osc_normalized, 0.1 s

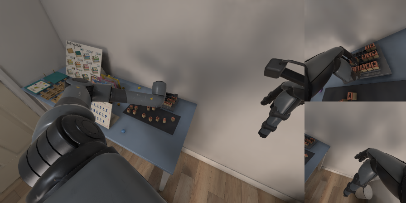R 441 -53 382, 0 0 -100, 100 0 0, 96, tips 17 -13 122, 29 106 123, 6 107 125, -18 107 121. L 589 373 43, 1 0 -100, -84 -54 -1, 9, tips 16 -29 123, 25 -64 124, 6 -45 63, -14 -43 56. Camera 111 53 621, 53 45 -72, 65 -76 0

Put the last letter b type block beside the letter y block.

[0.000, 0.000, 0.000, 0.000, 0.000, 0.000, -1.00, 0.000, 0.000, 0.000, 0.000, 0.000, 0.000, 0.000, 0.000, 0.000, 0.000, 0.000, 0.000, 0.000, 0.001, 0.036, 0.000, 0.000, 0.000, 0.81, 0.000, 0.000, 0.000, 0.000, 0.000, 0.000, 0.000, 0.003, 0.006, 0.000, 0.003, 0.006]
